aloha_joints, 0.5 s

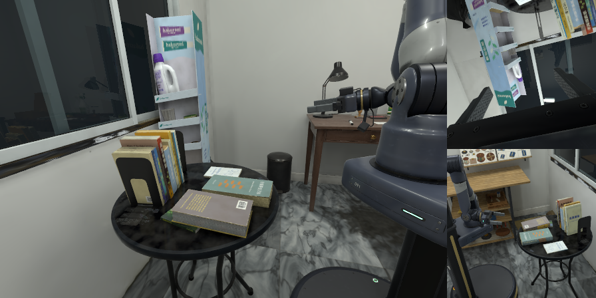R joints 127 33 143 100 80 0, 105 -297 302, 66 -73 -17, 73 68 -6, 110. Torso joints 501. Base. Camera 589 306 390, -24 -92 -31, -97 26 -4
[2.223, 0.580, 2.492, 1.741, 1.389, 0.006, 1.00, 0.501, 0.000, 0.000, 0.000]

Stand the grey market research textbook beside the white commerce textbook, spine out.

[2.031, 0.453, 2.285, 1.383, 1.194, 0.119, 0.69, 0.501, 0.000, 0.000, 0.000]
